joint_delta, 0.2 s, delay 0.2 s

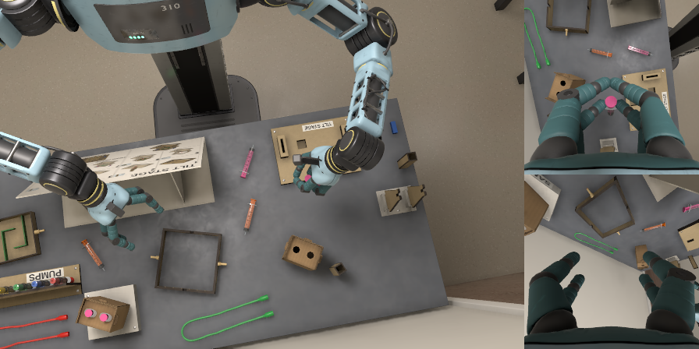R joints 92 60 -106 123 -111 45 114, 476 -113 1050, 39 41 -82, -73 69 0, 84, tips 19 -50 131, 19 50 131, -19 50 131, -19 -50 131. L joints 11 51 -6 113 78 -99 21, 413 266 1023, 1 -41 -91, -99 12 -6, 0, tips 18 4 130, 19 -9 131, -19 -15 131, -19 13 131. Torso joints 814. Base. Camera 628 138 2101, -21 3 -98, 13 99 0

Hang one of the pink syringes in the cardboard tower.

Rt500500500i500500500m500501500r500499500 L534399547396492628840500t500499499i500503498m500504498r500496499 B500500500
